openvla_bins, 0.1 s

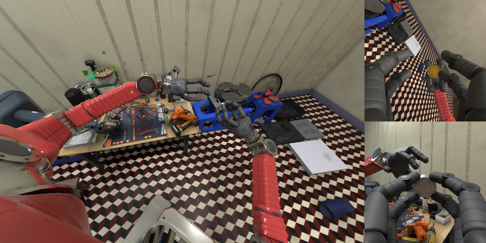R 171 -62 510, -67 -74 5, 68 -59 42, 13, tips 19 -15 145, 18 14 145, -18 16 146, -18 -17 145. L 91 -125 523, 95 7 31, 32 -15 -94, 46, tips 19 31 147, 18 -31 147, -18 -31 147, -18 30 147. Camera 956, 0 -63 -78

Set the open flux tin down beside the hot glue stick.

128 128 128 128 128 128 0 128 128 128 128 128 128 128 128 128 128 128 128 135 131 126 122 127 116 93 128 128 128 128 128 128 128 128 128 128 128 128
